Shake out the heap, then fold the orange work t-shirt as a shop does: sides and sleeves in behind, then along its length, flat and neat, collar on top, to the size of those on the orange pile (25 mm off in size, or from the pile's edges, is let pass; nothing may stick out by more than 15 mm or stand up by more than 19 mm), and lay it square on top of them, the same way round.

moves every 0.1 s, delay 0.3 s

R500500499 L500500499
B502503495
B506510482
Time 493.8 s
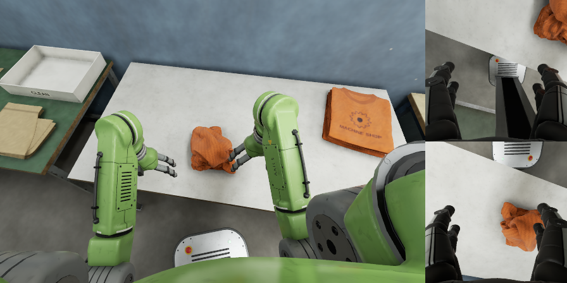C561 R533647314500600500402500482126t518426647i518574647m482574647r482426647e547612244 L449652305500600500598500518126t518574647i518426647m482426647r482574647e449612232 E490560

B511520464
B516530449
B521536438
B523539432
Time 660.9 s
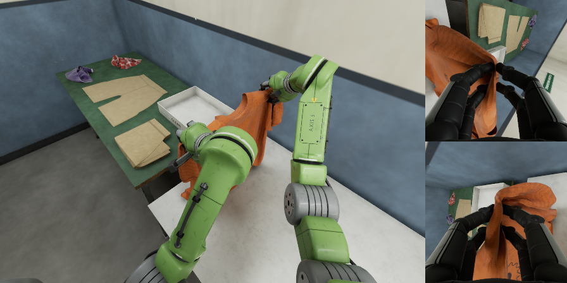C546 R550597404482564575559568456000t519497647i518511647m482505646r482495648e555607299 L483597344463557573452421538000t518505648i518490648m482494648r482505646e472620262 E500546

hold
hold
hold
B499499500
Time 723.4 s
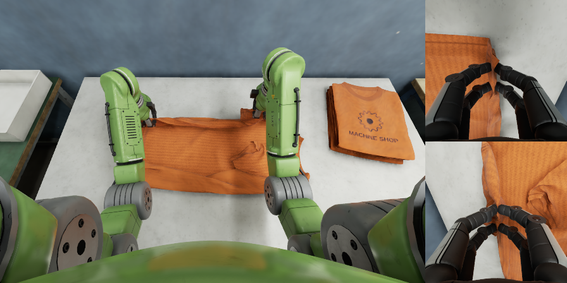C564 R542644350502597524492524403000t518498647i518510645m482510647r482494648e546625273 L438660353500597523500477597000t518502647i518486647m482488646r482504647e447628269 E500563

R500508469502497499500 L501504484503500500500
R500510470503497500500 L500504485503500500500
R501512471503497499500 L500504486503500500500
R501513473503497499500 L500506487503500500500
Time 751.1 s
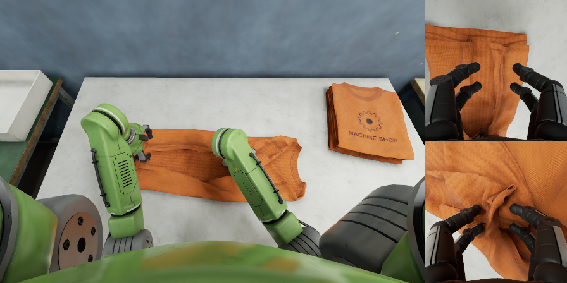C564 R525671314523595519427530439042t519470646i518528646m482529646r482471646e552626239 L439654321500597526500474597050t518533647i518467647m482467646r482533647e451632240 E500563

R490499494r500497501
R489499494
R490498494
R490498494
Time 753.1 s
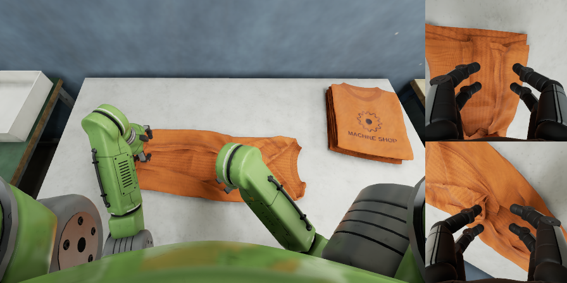C564 R518648293509597524424522439043t519470646i518530646m482530647r482470647e564617229 L439655322500597526500474597050t518533647i518467647m482467646r482533647e451633240 E500563

hold
R502503506499505502500t500497500i500503500m500503500r500497500
R503505513497510504500t500491500i500509500m500509500r500491500
R504506517497512504500t500490500i500510500m500510500r500490500
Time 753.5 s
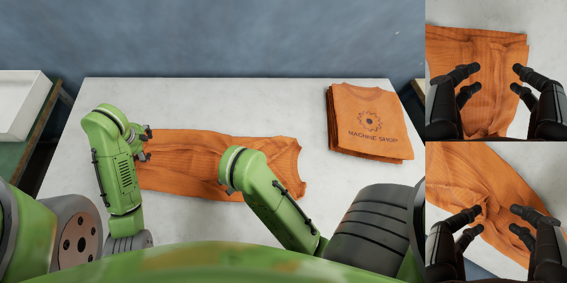C564 R519647292509597524424523439043t519470646i518530646m482530647r482470647e565617229 L439654321500597526501474597050t518533647i518467647m482467646r482533647e451632240 E500563

R503506517497512504500
R504506517497512504500
R504505517497512504500
R504505517498511504500
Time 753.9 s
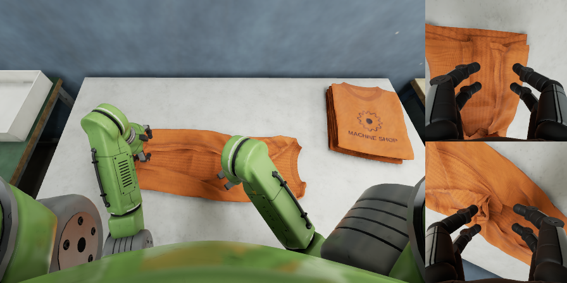C564 R520649297508598520417517447058t519463647i518537646m482537647r482463647e560619230 L439654322500597526501474597050t518533647i518467647m482467646r482533647e450632240 E500563

R504505517498511504500
R504506517497512504500
R504506517497512504500
R504506516498512504500e493499512
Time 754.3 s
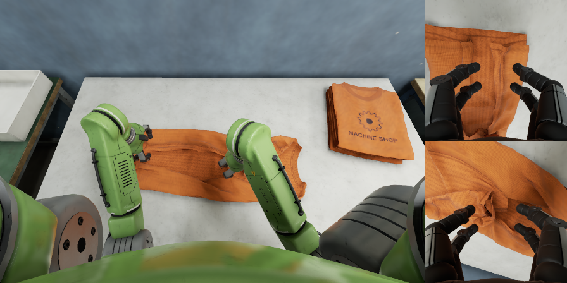C564 R521651304505599515408510461064t519460646i518540646m482540647r482460647e554621234 L439654322500597526500474597050t518533647i518467647m482467646r482533647e451632240 E500563

R504505515498511503500e495497510
R503503509499507502500e497498507
Re499500503
hold
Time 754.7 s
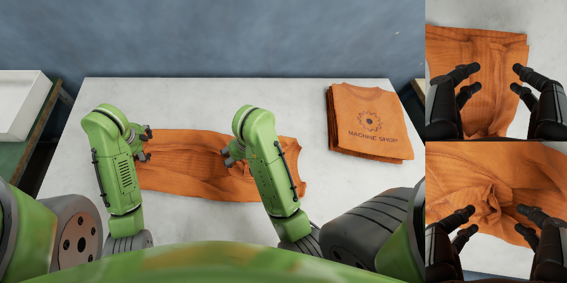C564 R523654311501600510403503477064t519460646i518540646m482540647r482460647e550622240 L439655321500597525500475597050t518533647i518467647m482467646r482533647e451632240 E500563

R500499499
hold
hold
R500507504497505500500t500505500i500495500m500495500r500505500
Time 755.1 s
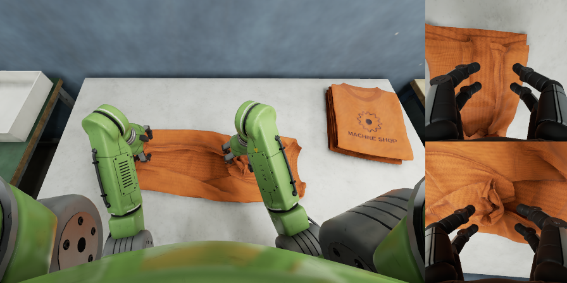C564 R524656314500600509401501484064t519460646i518540646m482540647r482460647e550622242 L439655321500597526500474597050t518533647i518467647m482467646r482533647e451633240 E500563

R500515509495510501500e495500512
R500518511494512501500t500505500i500495500m500495500r500505500e495501514
R500518509495511501500t500507499i500489499m500489498r500511498e496503513
R500518506497507500500t500501500i500498500m500498500r500501500
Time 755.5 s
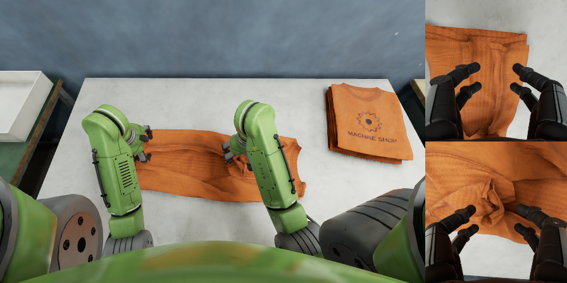C564 R523658315500600506401501488059t519462647i518538646m482538647r482462647e549622243 L439655322500597526500474597050t518533647i518467647m482467646r482533647e451633240 E500563

R501518504
R500517502
R500516501m500502500
R500510500
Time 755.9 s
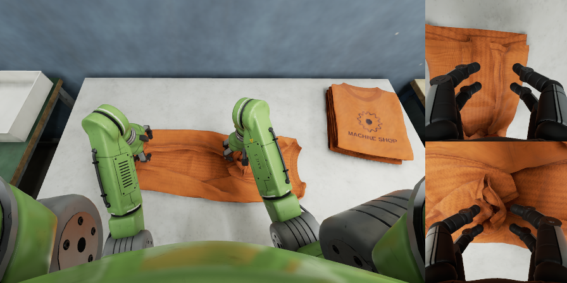C564 R523665318500600500400500501048t519467646i518531646m482531646r482468646e547623248 L439655321500597526500474597050t518533647i518467647m482467646r482533647e451633240 E500563

hold
hold
hold
hold
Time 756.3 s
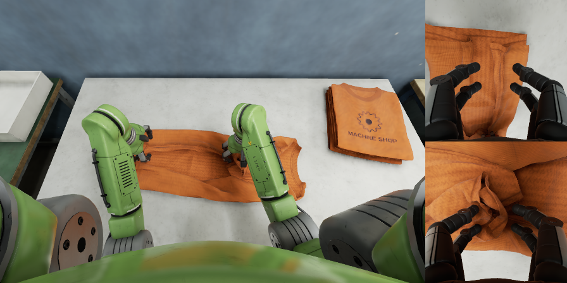C564 R523671319500600500400500501051t519466646i518533646m482534647r482466647e547627248 L439655321500597526500474597050t518533647i518467647m482467646r482533647e451633240 E500563

Rt500503500i500498500m500497500r500503500
Rt500505500i500495500m500495500r500505500
Rt500505500r500505500
Rt500505500i500495500m500495500r500505500
Rt500505500i500495500m500495500r500505500
Rt500505500m500495500r500505500
Rt500505500i500496500m500495500r500505500
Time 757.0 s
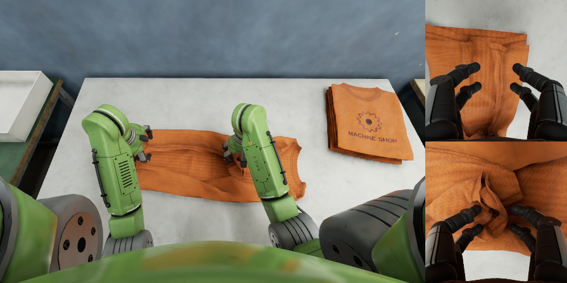C564 R523671319500600500400500501043t519470647i518530646m482530647r482470647e547627248 L439655321500597526500474597050t518533647i518467647m482467646r482533647e451633240 E500563

Rt500505500i500496500m500495500r500505500
Rt500505500i500496500m500495500r500505500
Rt500505500i500496500m500495500r500505500
Rt500505500i500496500m500495500r500505500
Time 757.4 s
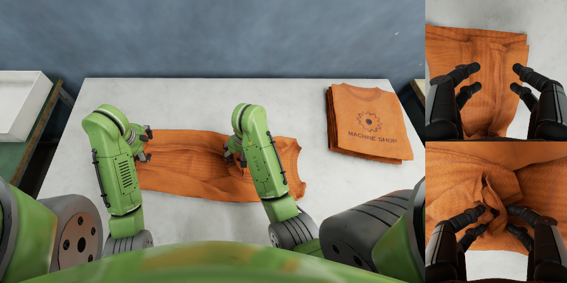C564 R523671319500600500400500501032t519476647i518525646m482525647r482475647e547627248 L439655321500597526500474597050t518533647i518467647m482467646r482533647e451633240 E500563

Rt500505500i500496500m500495500r500505500
Rt500505500i500496500m500495500r500505500
Rt500505500i500496500m500495500r500505500
Rt500505500i500496500m500495500r500505500
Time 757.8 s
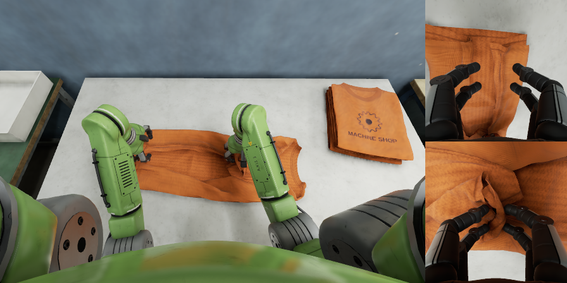C564 R523671319500600500400500501021t519483647i518520646m482519647r482481647e547627248 L439655321500597526500474597050t518533647i518467647m482467646r482533647e451633240 E500563

Rt500505500i500496500m500495500r500505500
Rt500505500i500496500m500495500r500505500
Rt500505500i500496500m500495500r500505500
Rt500505500i500496500m500495500r500506500
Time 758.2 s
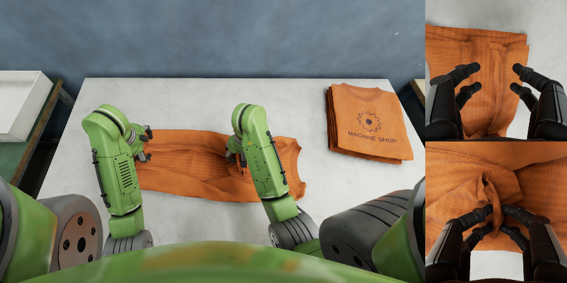C564 R523671319500600500400500501010t519489647i518515646m482513647r482487647e547627248 L439655321500597526500474597050t518533647i518467647m482467646r482533647e451633240 E500563

Rt500505500i500495500m500494500r500506500
Rt500505500i500495500m500493499r500507499
Ri500494499m500492498r500508498
Rt500503499i500495499m500496498r500505498
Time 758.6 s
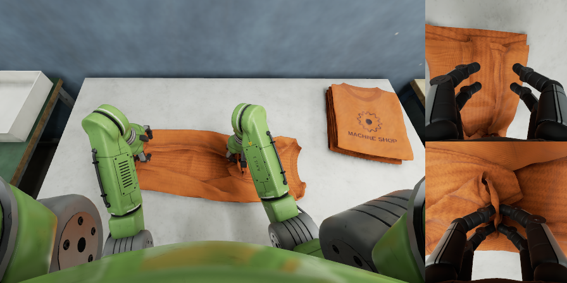C564 R523671319500600500400500501000t519495647i518511647m482509647r482492647e547627248 L439655321500597526500474597050t518533647i518467647m482467646r482533647e451633240 E500563

Rt500516492i500479490m500477488r500523488
Rt500527483i500463477m500462474r500538474
Rt500535474i500453463m500452460r500548460
Ri500453464m500452461r500548461
hold
Ri500454465
Rt500533476
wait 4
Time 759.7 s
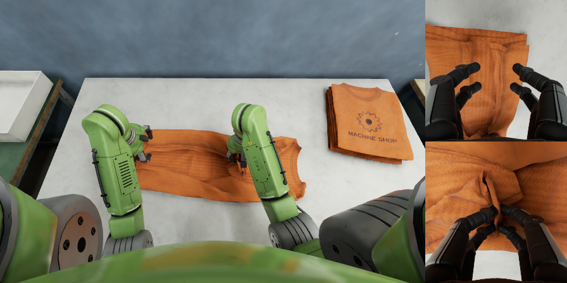C564 R523671319500600500400500501000t518498647i518511647m482508648r482493648e547627248 L439655321500597526500474597050t518533647i518467647m482467646r482533647e451633240 E500563

hold
R500496497501495499500
R499493495502490498500
R499492494503488498500
R499491495504488498500
R499492495503488497500
R499493495503488497500
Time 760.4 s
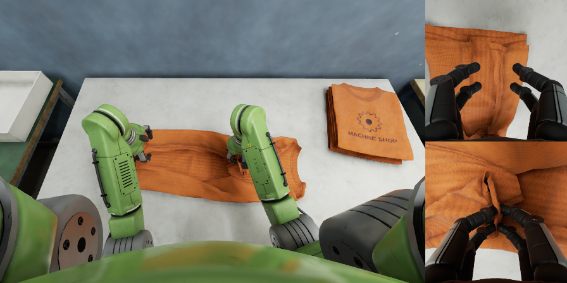C564 R523669318502600502400502492000t518498647i518511647m482508648r482493648e548626247 L439655321500597525500475597050t518533647i518467647m482467646r482533647e451633240 E500563

R499495495503488496500
R499497495503488495500
R499498495504488495500
R499498495504489495500
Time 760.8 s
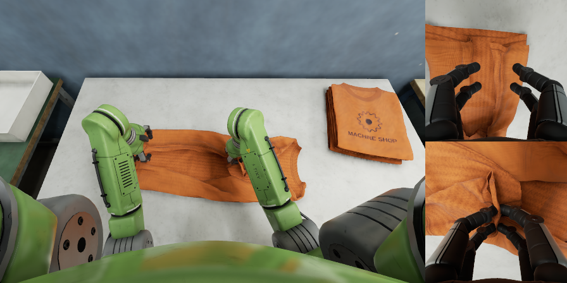C564 R523666316505600507403506475000t518498647i518511647m482508648r482493648e549625244 L439655321500597526500474597050t518533647i518467647m482467646r482533647e451633240 E500563

R499499494503489495500
R499499494503488494500
R499499495504488494500
R499499495504488495500
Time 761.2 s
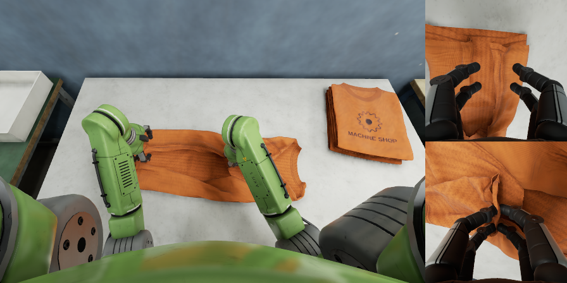C564 R523665315510599514410515460000t518498647i518510647m482508648r482493648e550625241 L439655321500597526500474597050t518533647i518467647m482467646r482533647e451633240 E500563

R499499494503488495500
R499499494503488495500
R499499495504489495500
R499499495504489495500
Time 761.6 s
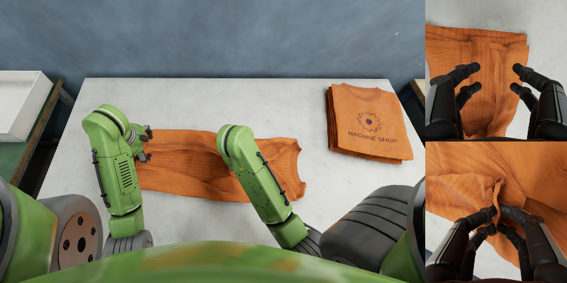C564 R522665313515597521420524446000t518498647i518510647m482508648r482493648e553624238 L439655321500597526500474597050t518533647i518467647m482467646r482533647e451633240 E500563

hold
hold
R500500499
hold
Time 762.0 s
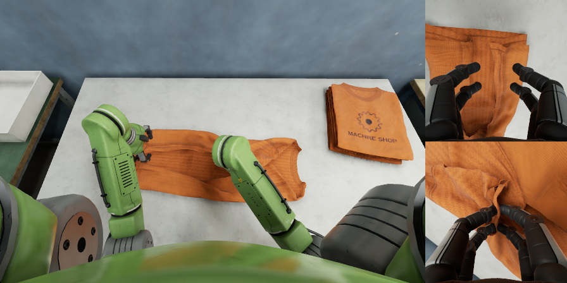C564 R522665311518594528431533435000t518498647i518510647m482508648r482493648e556624235 L439655322500597526500474597050t518533647i518467647m482467646r482533647e451633240 E500563

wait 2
R500500499500499499500
R499501501501499498500
R497503504502499496500
R495504507503499495500
R495504508503498494500
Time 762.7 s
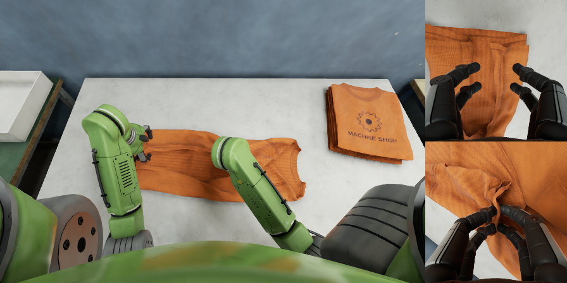C564 R522665311519594529432534435000t518498647i518510647m482508648r482493648e556624234 L439655322500597526501474597050t518533647i518467647m482467646r482533647e451633240 E500563

R495505507503498494500
R495506506503498493500
R495507506503499494500
R496509504503499497500
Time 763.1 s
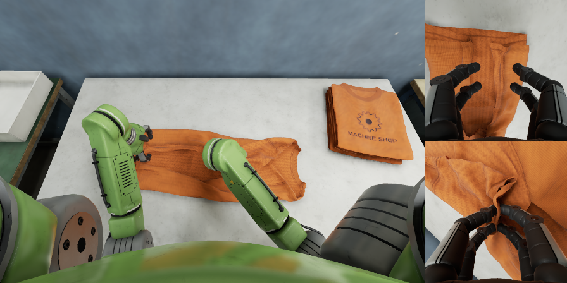C564 R520667314525591532436541435000t518498647i518511647m482508648r482493648e555625237 L439655321500597526500474597050t518533647i518467647m482467646r482533647e451633240 E500563

R496510503503499499500
R496512502502500499500
R497510501501500499500
hold
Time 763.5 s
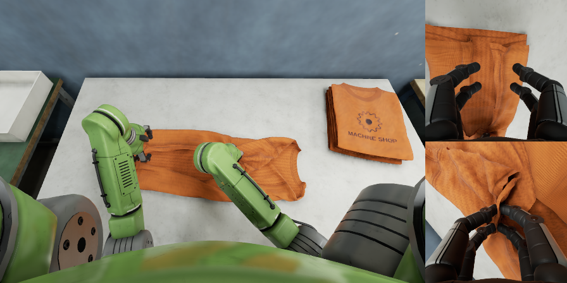C564 R519670317531588537440548436000t518498647i518511647m482508648r482493648e553626240 L439655321500597526500474597050t518533647i518467647m482467646r482533647e451633240 E500563

hold
hold
hold
hold
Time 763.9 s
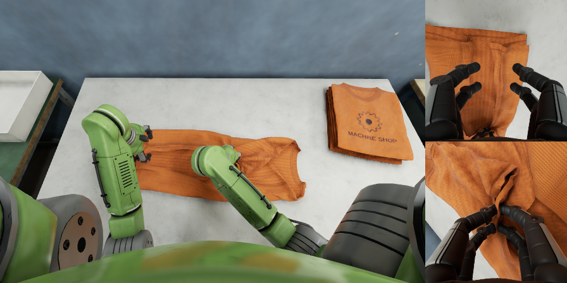C564 R518673317532587538441550436000t518498647i518511647m482508648r482493648e552628240 L439655321500597526500474597050t518533647i518467647m482467646r482533647e451633240 E500563

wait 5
Rt500527480i500459471m500458468r500542468
Rt500507493i500480488m500480487r500519487
Rt500484499i500506498m500508497r500491497
Rt500478500i500515500m500517499r500482499
Rt500477501i500519501m500520500r500480500
Rt500489501i500512501m500514501r500487501
Rt500498500m500505500r500496500
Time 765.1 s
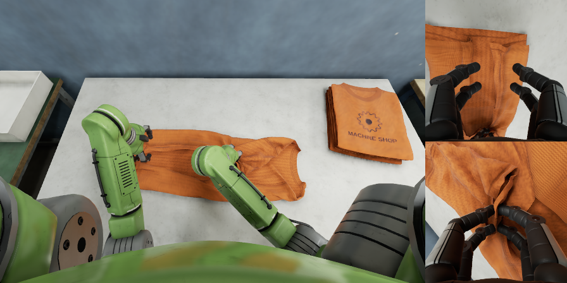C564 R518673317532587538441549436005t518489645i518510645m482510645r482490645e552628240 L439655321500597526500474597050t518533647i518467647m482467646r482533647e451633240 E500563

Rt500501500i500499500m500498500r500502500
R500500499t500505498i500492498m500491498r500509498
Rt500510497i500485496m500484496r500515496
Rt500511497i500485495m500484495r500516495
Rt500506499i500492498m500492498r500508498
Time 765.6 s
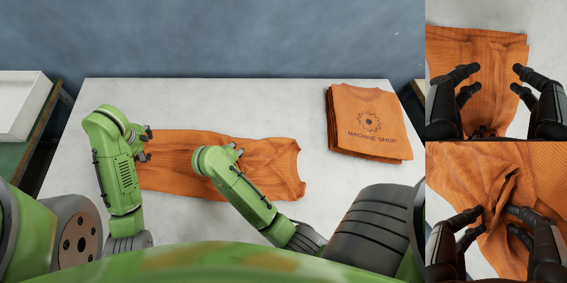C564 R518673317532587538441550436034t518474646i518524646m482526646r482475646e552628240 L439655321500597526500474597050t518533647i518467647m482467646r482533647e451633240 E500563

Rt500501501i500499501m500499501r500501501
Ri500503503m500503503r500497503
Rt500498502i500504503m500504503r500496503
Ri500503502r500497502
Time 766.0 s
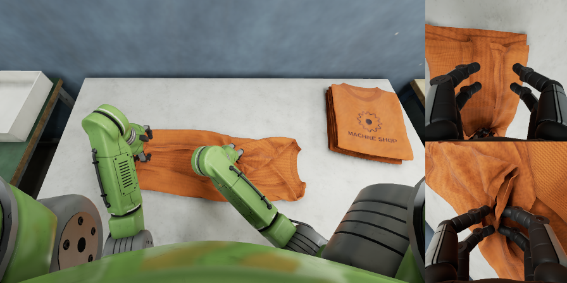C564 R517673317532587538441549436010t518484644i518510643m482511643r482489643e552628240 L439655321500597526500474597050t518533647i518467647m482467646r482533647e451633240 E500563

R499499498t500498501i500503501m500503501r500497501
R496497495499500501500t500496501i500507501m500507501r500493501
R494495492t500492501i500512501m500512501r500489501
R494493492498500501500t500491501i500513501m500512501r500488501
R496493492497501502500t500497500i500506500m500505500r500495500
R497491493496503505500t500495500i500507500m500506500r500494500
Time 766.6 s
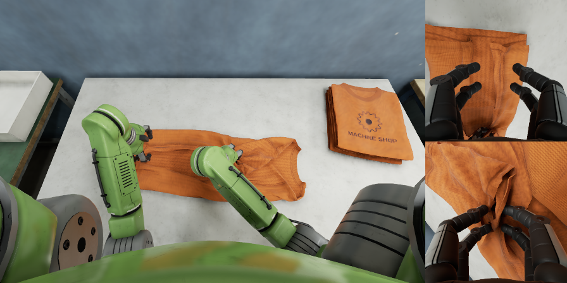C564 R516673316531587537441549436021t518480646i518517646m482517646r482482646e552628240 L439655321500597526500474597050t518533647i518467647m482467646r482533647e451633240 E500563

R498490493496504506500
R499489493495504507500r500496500
R501488493495504507500
R503488494495505506500
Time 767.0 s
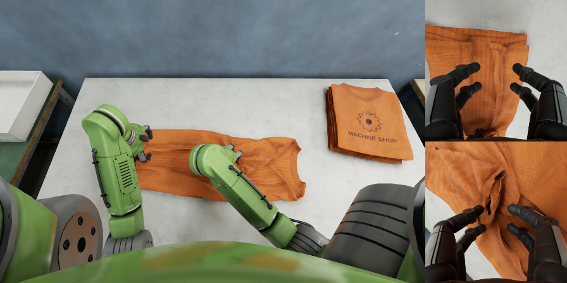C564 R514670313528590533437543435039t518472647i518528646m482527646r482473647e552626241 L439655321500597526500474597050t518533647i518467647m482467646r482533647e451633240 E500563

R504489494495506506500
R507490493495507507500
R511491493495508507500
R513491493496509507500
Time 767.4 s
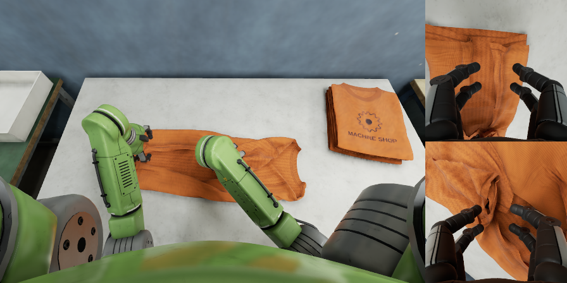C564 R515665310521595525429532437044t518470647i518530646m482530646r482470647e552624240 L439655322500597526500474597050t518533647i518467647m482467646r482533647e451633240 E500563

R514492493495510506500
R515491493495510506500
R512493494496508505500
hold
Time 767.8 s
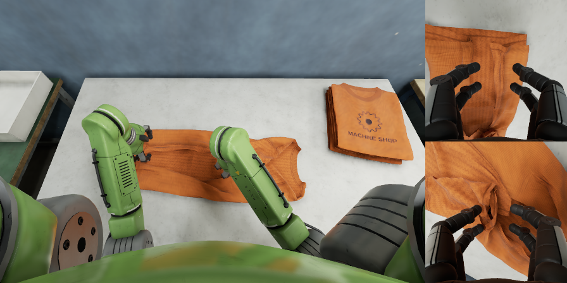C564 R519661307513598516419520445044t518470647i518530646m482530646r482470647e553623238 L439655321500597526500474597050t518533647i518467647m482467646r482533647e451633240 E500563

R502499498
R500500499500500500500
R500500500
hold
